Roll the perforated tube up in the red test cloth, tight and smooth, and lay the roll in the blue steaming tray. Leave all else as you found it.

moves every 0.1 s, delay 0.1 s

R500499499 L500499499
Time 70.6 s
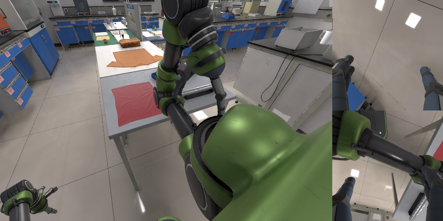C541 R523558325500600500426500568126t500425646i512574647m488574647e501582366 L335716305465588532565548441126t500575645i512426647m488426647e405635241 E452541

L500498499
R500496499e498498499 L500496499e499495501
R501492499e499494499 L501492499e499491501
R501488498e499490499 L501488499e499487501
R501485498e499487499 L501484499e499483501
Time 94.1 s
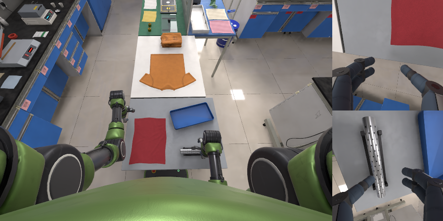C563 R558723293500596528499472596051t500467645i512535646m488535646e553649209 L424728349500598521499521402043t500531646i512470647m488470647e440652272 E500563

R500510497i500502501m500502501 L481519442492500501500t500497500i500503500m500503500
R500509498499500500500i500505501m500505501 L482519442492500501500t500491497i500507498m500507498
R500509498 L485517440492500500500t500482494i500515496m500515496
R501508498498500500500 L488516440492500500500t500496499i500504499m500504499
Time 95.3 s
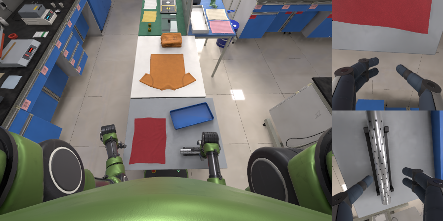C563 R558731291500597525499475597058t500462646i512537647m488537647e553649212 L415743288500600497499497400034t500526646i512475646m488475646e449655237 E500563

L500504472
R500501500
hold
hold
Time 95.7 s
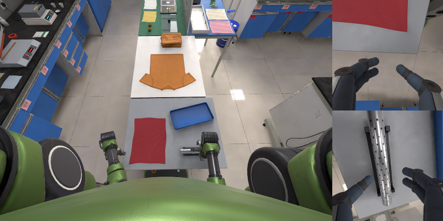C563 R558732291500597524499476597058t500462646i512537647m488537647e553650212 L415744279500600493499493400034t500526646i512475646m488475646e453654231 E500563

L500500500
R500502499t500503500i500497500m500497500
R498512500496500500500t500507499i500495499m500495499
R497523500493499500500t500502500i500497500m500497500
R496528501492499500500
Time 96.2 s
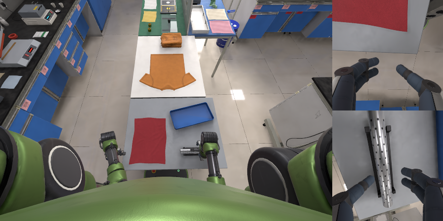C563 R558736291500598520499480598050t500467645i512533646m488533646e554651216 L415744279500600493499493400034t500526646i512475646m488475646e453654232 E500563

R498528500494499500500
R499523500496499500500
R500518500497500500500
R500511499
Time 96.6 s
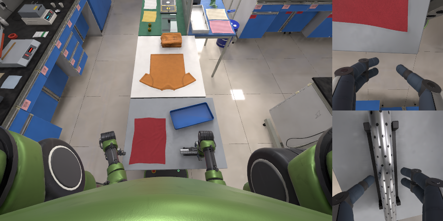C563 R557745291500599514498486599052t500465646i512534647m488534647e555653221 L415744279500600493499493400034t500526646i512475646m488475646e453654231 E500563

hold
hold
hold
Rt500505500i500496500m500496500
Ri500495500m500495500
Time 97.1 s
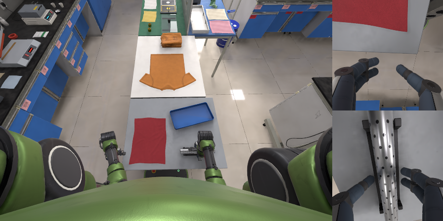C563 R557746291500599513498487599050t500466646i512533647m488533647e555653223 L415744279500600493499493400034t500526646i512475646m488475646e453654231 E500563

Rt500505500i500495500m500495500
Rt500505500i500495500m500495500
Rt500506500i500495500m500495500
Rt500506500i500495500m500495500
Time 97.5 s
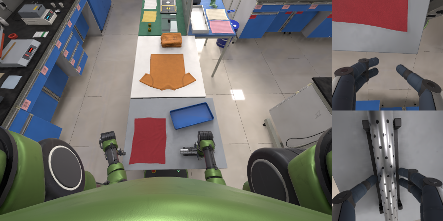C563 R557746291500599513498487599039t500472646i512527647m488527647e555653222 L415744279500600493499493400034t500526646i512475646m488475646e453654231 E500563

Rt500506500i500495500m500495500
Rt500506500i500495500m500495500
Rt500502500i500499500m500499500
Rt500505498i500496499m500496499
Rt500509497i500493498m500493498
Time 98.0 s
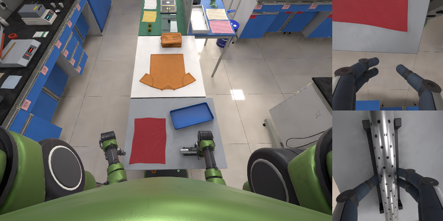C563 R557746291500599513498487599031t500476646i512524647m488524647e555653222 L415744279500600493499493400034t500526646i512475646m488475646e453654231 E500563

Rt500512496i500491497m500491497
R500498500
R499491499501500500500t500512496i500490497m500490497
R496482499503500500500
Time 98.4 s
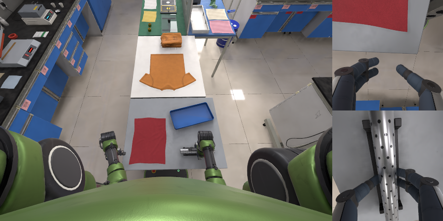C563 R557746291500599513498487599029t500477646i512523647m488523647e555653222 L415744279500600493499493400034t500526646i512475646m488475646e453654231 E500563

R488470499505500500500
R477463500505500500500
R461469501
R447482502
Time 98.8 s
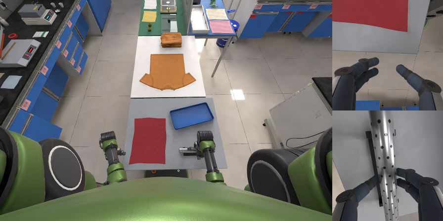C563 R554737291500598518498482598028t500478645i512523647m488523647e556651217 L415744279500600493499493400034t500526646i512475646m488475646e453654231 E500563

R438494503
R435499503499501501500
R434501503498501501500
R434501503498501501500
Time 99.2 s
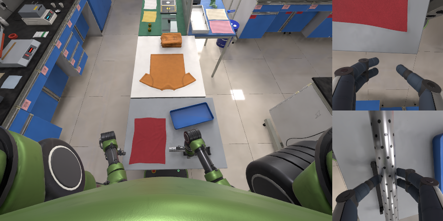C563 R531733293501598519499481598028t500478645i512523647m488523647e566653226 L415744279500600493499493400034t500526646i512475646m488475646e453654231 E500563

R434501502498501501500
R434501502498501501500
R434501502498501501500
R434501503498501501500
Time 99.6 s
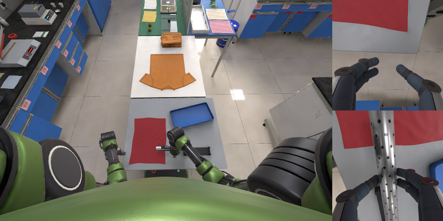C563 R508733293501599517500483599028t500478645i512523647m488523647e561655239 L415744279500600493499493400034t500526646i512475646m488475646e453654231 E500563

R434502504498501501500
R434504504497501501500
R436509504496500501500
R440515503495500501500
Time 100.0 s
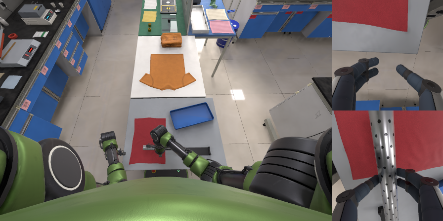C563 R485735295501599514501486599028t500478645i512523647m488523647e547655253 L415744279500600493499493400034t500526646i512475646m488475646e453654231 E500563

R450518503494500501500
R462518503495500501500
R478511501496500501500
R491505500
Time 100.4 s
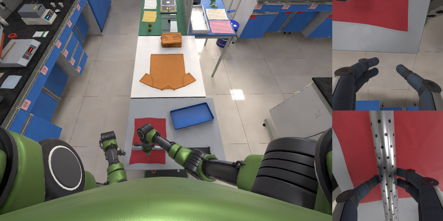C563 R469741296501600508501492600028t500478645i512523647m488523647e532651263 L416744279500600493499493400034t500526646i512475646m488475646e454654231 E500563

hold
hold
hold
hold
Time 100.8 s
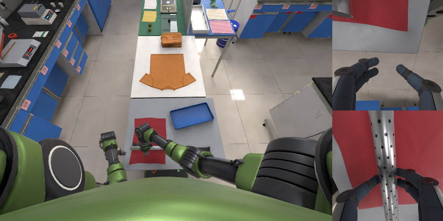C563 R467742296501600506501494600028t500478645i512523647m488523647e531651263 L415744279500600493499493400034t500526646i512475646m488475646e453654231 E500563

hold
R500510497499500500500
R500520494498500500500
R500522494497500500500
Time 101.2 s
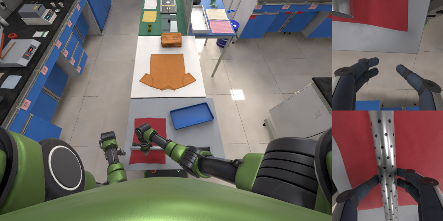C563 R467745295501600505501495600028t500478645i512523647m488523647e529650265 L415744279500600493499493400034t500526646i512475646m488475646e453654231 E500563

R500515496
R501507499
hold
R501500499
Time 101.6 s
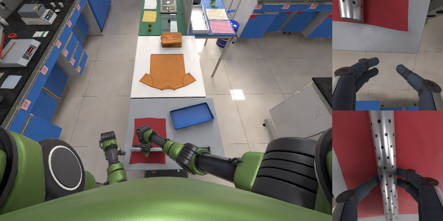C563 R467749294501600503501497600028t500478645i512523647m488523647e527649266 L415744279500600493499493400034t500526646i512475646m488475646e454654231 E500563

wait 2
R501500499t500508498i500493498m500493498
Rt500503499i500497499m500497499
Rt500499500i500501500m500501500
Rt500498500i500502500m500502500
Rt500497500i500503500m500503500
Rt500496500i500504500m500504500
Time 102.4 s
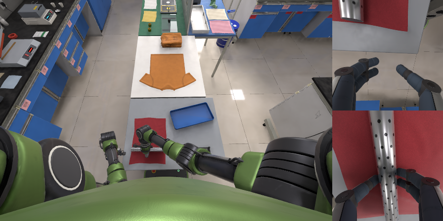C563 R467750294501600503501497600032t500475646i512525647m488525647e527649267 L415744279500600493499493400034t500526646i512475646m488475646e453654231 E500563

Rt500496500i500503500m500503500
hold
R501498499
R501491499
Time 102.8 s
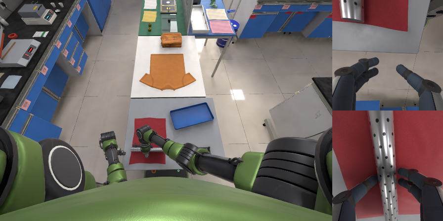C563 R467750294501600503501497600039t500472646i512528647m488528647e527649267 L415744279500600493499493400034t500526646i512475646m488475646e453654231 E500563

R503482498501500500500
R509472494502500500500
R518467487503500500500 L503499498
R531475475 L514499496
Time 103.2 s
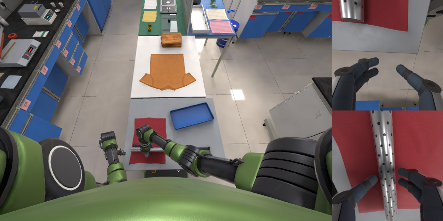C563 R468744294501600504501496600040t500471646i512528647m488528647e531651263 L415745279500600493499493400034t500526646i512475646m488475646e454654231 E500563

R541488465500500500500 L527499494
R548502460498500500500 L537500493500500501500
R548511461497500500500 L541500493
R542518467496500500500 L542500494
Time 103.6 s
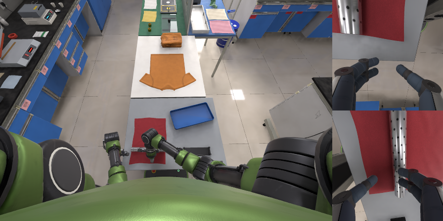C563 R482739282500600505501495600040t500471646i512528647m488528647e551656249 L424745277499600493499493400034t500526646i512475646m488475646e452653225 E500563

R532521475495500500500 L542500496501500499500
R519516486 L538501496504500499500
L533503496507500499500
L521502496506500499500
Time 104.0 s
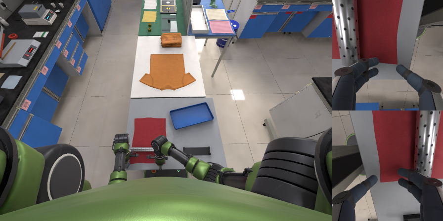C563 R492745275500600500501500600040t500471646i512528647m488528647e556656245 L437745276499600494499494400034t500526646i512475646m488475646e449652220 E500563

L511501498504500499500
hold
hold
R501500500
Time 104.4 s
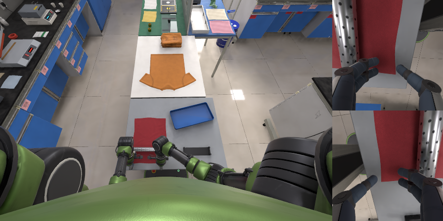C563 R492746274500600500501500600040t500471646i512528647m488528647e556656245 L442745275500600500499500400034t500526646i512475646m488475646e446651216 E500563

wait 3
R501500500
hold
hold
R500502500t500502500i500498500m500498500 L500502499
R500506501t500506499i500496499m500496499 L500506500
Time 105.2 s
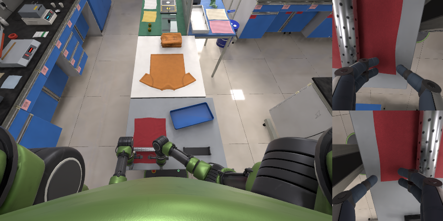C563 R493746275500600500501500600040t500471646i512528647m488528647e556656245 L442745275500600500499500400034t500526646i512475646m488475646e447651216 E500563

R500510502t500502500i500498500m500498500 L500510500
R500512503t500505499i500495499m500495499 L500512500
R500512502t500499500i500499500m500499500 L500513500
R500512501 L500512500
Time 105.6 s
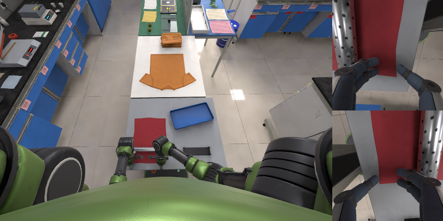C563 R492749275500600500501500600031t500476645i512524646m488524646e554656247 L442749275500600500499500400034t500526646i512475646m488475646e446652218 E500563

R500510500 L500510499
R501507500 L500507499
R501506499t500499501i500502501m500502501 L500506499
R501504499 L500504499
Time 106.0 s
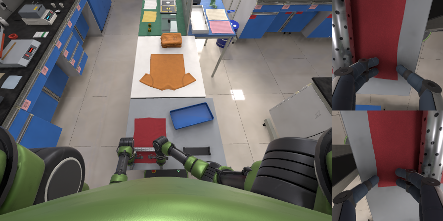C563 R492751276500600500501500600032t500475645i512523646m488523646e553656248 L442751276500600500499500400034t500526645i512475646m488475646e446652220 E500563

R501503499i500503502m500503502 L500503499i500501501
R501502499 Lm500501501
Rt500498501 Lt500501501
Rt500498501 L500503499
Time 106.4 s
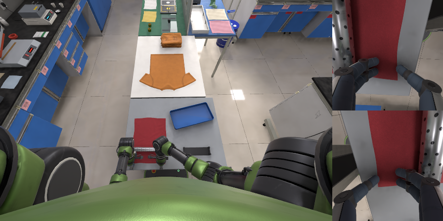C563 R492751276500600500501500600032t500475645i512524646m488524646e554656247 L442751276500600500499500400034t500526645i512475646m488475646e446652219 E500563

Ri500504501m500503501 Li500500501
Rt500498501m500504501 L500503499
Lt500501500
Rt500497501
Rt500505500i500496500m500496500 Lt500495500i500505500m500505500
Ri500495500m500495500 Li500505500m500505500
R501502500t500506500m500495500 Li500505500m500505500
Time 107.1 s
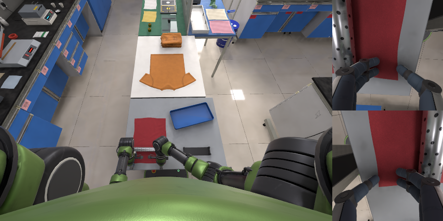C563 R492751276500600500501500600032t500475646i512525647m488525647e554656247 L442751276500600500499500400033t500526646i512476647m488476647e446652219 E500563

Rt500506500i500495500m500495500 L500502499t500495500i500505500m500505500
Rt500505500i500495500m500495500 Lt500495500i500505500m500505500
Rt500506500i500495500m500495500 Lt500495500i500505500m500505500
Rt500506500i500495500m500495500 Lt500495500i500505500m500505500
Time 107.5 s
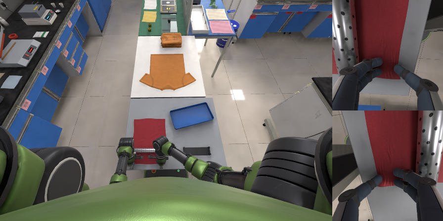C563 R492750276500600500501500600020t500481646i512518646m488519646e554656247 L442751275500600500499500400021t500521646i512482646m488482647e446652219 E500563

Rt500506500i500495500m500495500 L500503500t500495500i500505500m500505500
R500503500t500506500i500495500m500495500 Lt500495500i500505500m500505500
Rt500506500i500495500m500495500 Lt500495500i500505500m500505500
Rt500505500i500495500m500495500 Lt500495500i500505500m500505500
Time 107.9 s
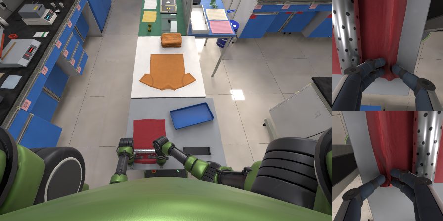C563 R492751276500600500501500600007t500488646i512512646m488512647e553656248 L442751275500600500499500400010t500516646i512489646m488489647e446652219 E500563

R501502501t500505500i500495500m500495500 Lt500495500i500505500m500505500
Rt500505500i500495500m500495500 L500502502t500495500i500505500m500505500
Rt500505500i500495500m500495500 Lt500495500i500505500m500505500
R501503500t500505500i500495500m500495500 L500503501t500495500i500505500m500505500
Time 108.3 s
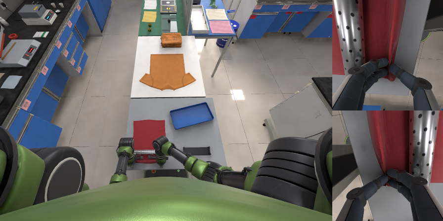C563 R492750276500600500501500600000t500493646i512507647m488507647e554656247 L442751275500600500499500400000t500511646i512494646m488495647e446652219 E500563

Rt500505500i500494500m500494500 Lt500495500i500505500m500505500
R501503500t500503499i500498499m500498499 Lt500494500
R501503500t500507496i500494497m500494497 L500503500t500497499i500502499m500502499
Rt500511495i500491496m500491496 Lt500493497i500506498m500506498
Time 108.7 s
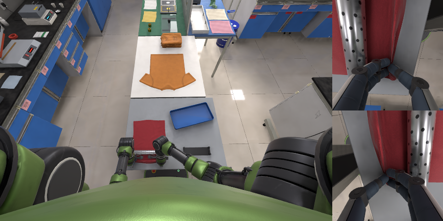C563 R492750276500600500501500600000t500494647i512506648m488506648e553656248 L442750276500600500499500400000t500509647i512496648m488497648e446652219 E500563

Lt500490495i500509496m500509496
R501502500
Rt500511495 L500502500
Lt500489496
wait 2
R500500500t500515493i500488495m500489495 L501500500t500486494i500511495m500511495
R500497500t500516492i500487494m500488494 L501498500t500485493i500512495m500512495
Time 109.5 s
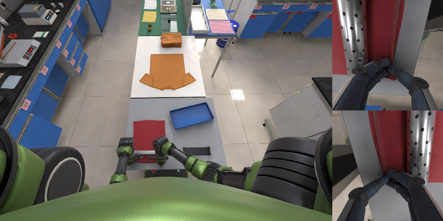C563 R492750276500600500501500600000t500494646i512506647m488505647e554656247 L442750276500600500499500400000t500509646i512497647m488497647e446652219 E500563

R499495500 L502495500m500512494
R499493500t500516492 L502492500i500512494
R499493500 L503492500
R499493499 L502493499
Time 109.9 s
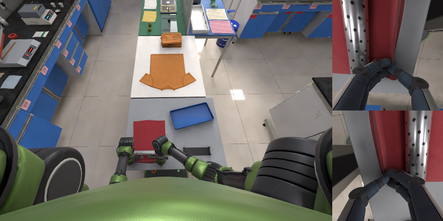C563 R492749276500600500501500600000t500495646i512506647m488505647e554656247 L443749275500600500499500400000t500509646i512497647m488498647e446651218 E500563

L502496499
hold
hold
R500500500
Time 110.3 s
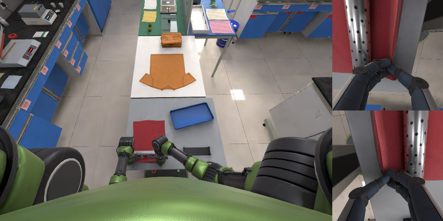C563 R492747276500600500501500600000t500495646i512506647m488505647e554656246 L443747275500600500499500400000t500509646i512497647m488498647e446651217 E500563

L500500500
R500500499 L500500499
R501500493500499500500 L500500493500499500500
R501500487500498500500 L501500487500498500500
R501497485 L501498485500497500500
R501493490500498500500 L501494489
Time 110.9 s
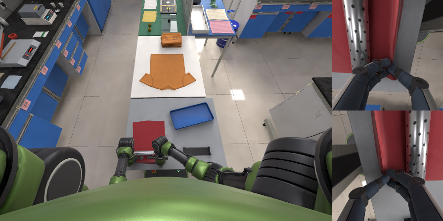C563 R492747273501600500500500600000t500495646i512506647m488505647e556656245 L443747273500600500500500400000t500509646i512497647m488498647e446650214 E500563

R500489501501499500500 L500490498501499500500
R500487511502499500500 L500486509503499500500
R499487521504500500500 L500487518504500500500
R500490525504500500500 L500489523504500500500
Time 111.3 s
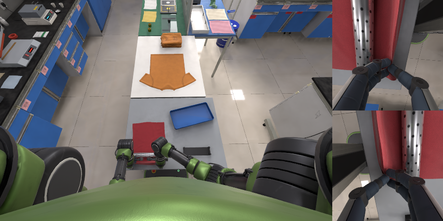C563 R492743274501600501498499600000t500495646i512506647m488505647e556656245 L443744274500600502502502400000t500509646i512497647m488498647e447650213 E500563

R499493527504500500500 L500493524504500500500
R500497525503500500500 L500496523
R500499522503500500500 L500498521503500500500
R500500520503500500500 L500499520
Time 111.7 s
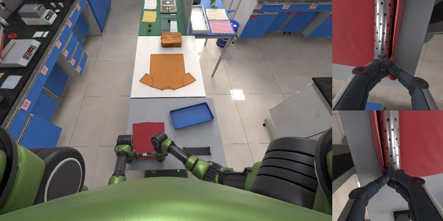C563 R491741282500600505498495600000t500495646i512506647m488505647e555656246 L443741281500600506502506400000t500509646i512497647m488498647e446651216 E500563

R500499520 L500499519503500500500
R500499520502500500500 L500500518
R500500520502500500500 L500500518502500500500
R500500518503500500500 L500500518502500500500
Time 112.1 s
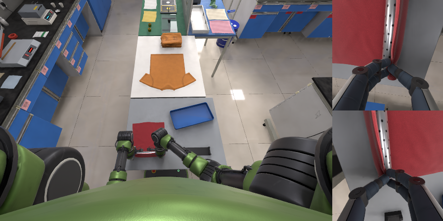C563 R491741291500600508499492600000t500495646i512506647m488505647e551656250 L443741289500600509502509400000t500509646i512497647m488498647e446653222 E500563

R500500513 L500500512
L500500506
hold
hold
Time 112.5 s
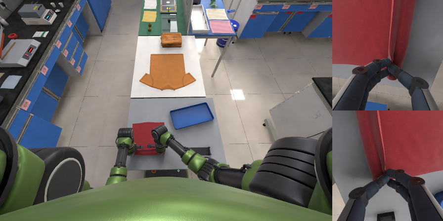C563 R491741295500599510499490599000t500495646i512506647m488505647e550656250 L443741293500599510502510401000t500509646i512497647m488498647e446653224 E500563

hold
hold
hold
R500499498 L501499499
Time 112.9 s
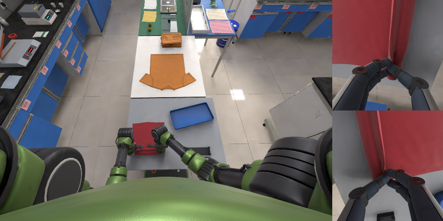C563 R491741295500599510499490599000t500495646i512506647m488505647e550656251 L443741293500599510502510401000t500509646i512497647m488498647e446653224 E500563

hold
hold
R500500499
hold
hold
